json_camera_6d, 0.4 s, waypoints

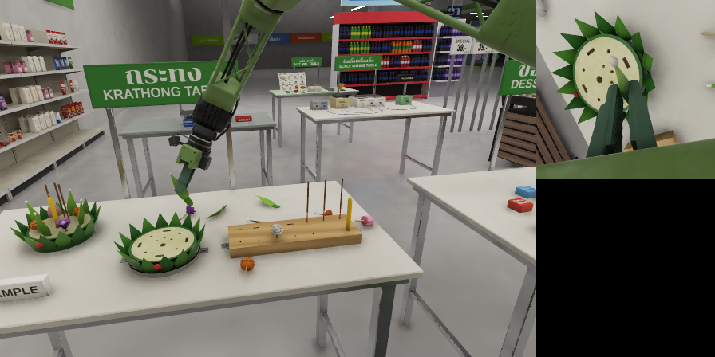R -247 43 874, -40 91 11, 12 -7 99, 9. Base. Camera 490, -3 -93 -36
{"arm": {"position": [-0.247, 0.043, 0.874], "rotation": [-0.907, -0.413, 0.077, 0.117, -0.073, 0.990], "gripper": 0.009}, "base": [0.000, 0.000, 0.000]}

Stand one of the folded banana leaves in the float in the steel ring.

{"arm": {"position": [-0.277, 0.054, 0.860], "rotation": [-0.745, -0.659, -0.104, -0.052, -0.098, 0.994], "gripper": 0.009}, "base": [0.000, 0.000, 0.000]}
